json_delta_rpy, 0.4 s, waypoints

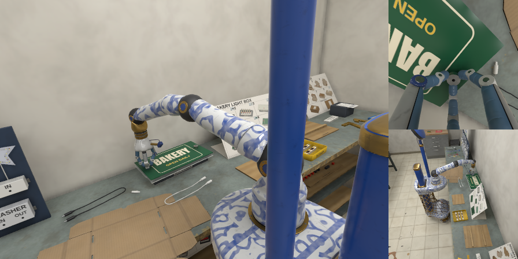R 680 167 74, 0 0 -100, -18 98 0, 20, tips 0 -18 146, 17 10 146, -16 9 146. Base. Camera -248 418 594, 81 -47 -36, -53 -84 -10

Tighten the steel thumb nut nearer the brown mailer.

{"arm": {"position": {"x": 0.3, "y": 0.9, "z": 0.8}, "rotation": {"roll": 0.3, "pitch": 0.0, "yaw": -51.3}, "grip": 0.04, "thumb": {"thumb_x": 0.0, "thumb_y": 17.0, "thumb_z": -8.0}, "index": {"index_x": -19.5, "index_y": -10.9, "index_z": -11.9}, "middle": {"middle_x": 18.2, "middle_y": -10.8, "middle_z": -11.1}}, "base": {"forward": 0.3, "left": -0.2, "turn_left": 0.0}}
